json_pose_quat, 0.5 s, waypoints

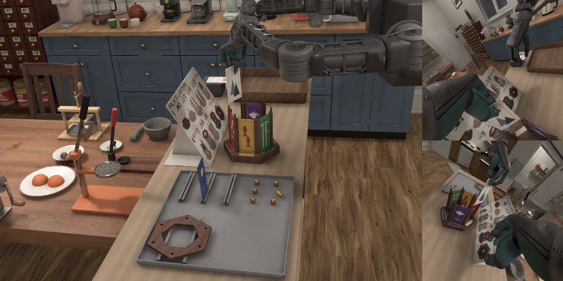R 575 -410 296, 0 0 -100, 50 87 0, 28, tips 15 26 124, 24 68 125, 6 69 125, -10 41 66. L 583 -159 345, -4 -7 -100, -72 69 -2, 0, tips 15 -37 125, 20 -50 125, 4 -51 124, -12 -51 122. Base. Camera 435 1578 988, 13 -87 -48, -99 -11 -7
{"right": {"position": [0.575, -0.410, 0.296], "rotation": [0.002, 0.257, 0.966, -0.001], "gripper": 0.028, "thumb": [0.015, 0.026, 0.124], "index": [0.024, 0.068, 0.125], "middle": [0.006, 0.069, 0.125], "ring": [-0.010, 0.041, 0.066]}, "left": {"position": [0.583, -0.159, 0.345], "rotation": [0.031, 0.393, -0.919, 0.025], "gripper": 0.000, "thumb": [0.015, -0.037, 0.125], "index": [0.020, -0.050, 0.125], "middle": [0.004, -0.051, 0.124], "ring": [-0.012, -0.051, 0.122]}, "base": [0.000, 0.000, 0.000]}

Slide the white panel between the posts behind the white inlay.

{"right": {"position": [0.574, -0.409, 0.296], "gripper": 0.027, "thumb": [0.015, 0.025, 0.124], "index": [0.024, 0.067, 0.125], "middle": [0.006, 0.068, 0.125], "ring": [-0.010, 0.040, 0.065]}, "left": {"position": [0.583, -0.159, 0.320], "rotation": [0.035, 0.429, -0.902, 0.023], "thumb": [0.016, -0.055, 0.118], "index": [0.020, -0.043, 0.123], "middle": [0.004, -0.050, 0.124], "ring": [-0.013, -0.049, 0.121]}, "base": [0.000, -0.001, 0.000]}
